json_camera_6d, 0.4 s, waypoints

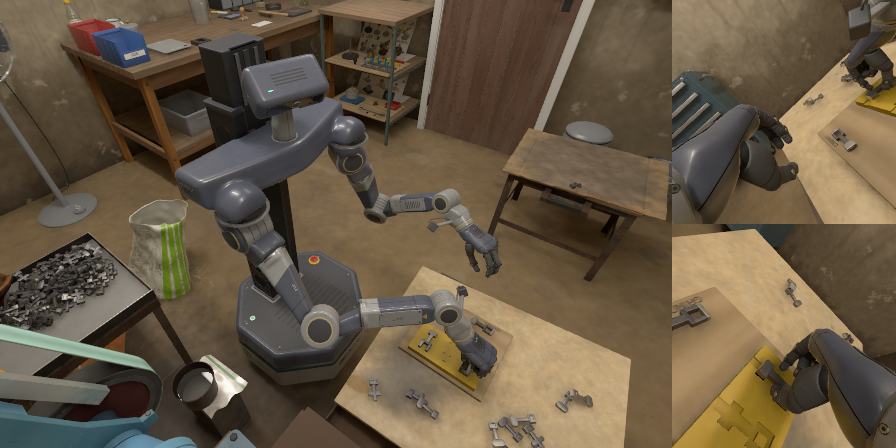R 371 379 969, 1 75 66, 89 29 -35, 11, tips 15 29 124, 15 67 126, 6 44 74, -10 41 65, -21 39 59. L 444 140 1086, 27 90 35, -53 -17 83, 27, tips 15 -26 124, 23 -68 125, 6 -68 125, -10 -40 66, -22 -39 60. Base. Camera 1424, -2 -74 -67
{"right": {"position": [0.371, 0.379, 0.969], "rotation": [0.452, -0.595, 0.664, 0.892, 0.293, -0.345], "gripper": 0.011, "thumb": [0.015, 0.029, 0.124], "index": [0.015, 0.067, 0.126], "middle": [0.006, 0.044, 0.074], "ring": [-0.010, 0.041, 0.065], "little": [-0.021, 0.039, 0.059]}, "left": {"position": [0.444, 0.140, 1.086], "rotation": [-0.808, 0.407, -0.427, -0.527, -0.171, 0.833], "gripper": 0.027, "thumb": [0.015, -0.026, 0.124], "index": [0.023, -0.068, 0.125], "middle": [0.006, -0.068, 0.125], "ring": [-0.010, -0.040, 0.066], "little": [-0.022, -0.039, 0.060]}, "base": [0.000, 0.000, 0.000]}

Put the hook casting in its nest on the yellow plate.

{"right": {"position": [0.366, 0.364, 0.959], "rotation": [0.445, -0.598, 0.667, 0.896, 0.288, -0.339], "gripper": 0.011, "thumb": [0.014, 0.028, 0.124], "index": [0.015, 0.065, 0.125], "middle": [0.006, 0.043, 0.075], "ring": [-0.010, 0.041, 0.066], "little": [-0.021, 0.039, 0.059]}, "left": {"position": [0.444, 0.140, 1.086], "rotation": [-0.808, 0.407, -0.427, -0.527, -0.171, 0.833], "gripper": 0.027, "thumb": [0.015, -0.026, 0.124], "index": [0.024, -0.068, 0.125], "middle": [0.006, -0.068, 0.125], "ring": [-0.010, -0.040, 0.065], "little": [-0.022, -0.039, 0.060]}, "base": [0.000, 0.000, 0.000]}
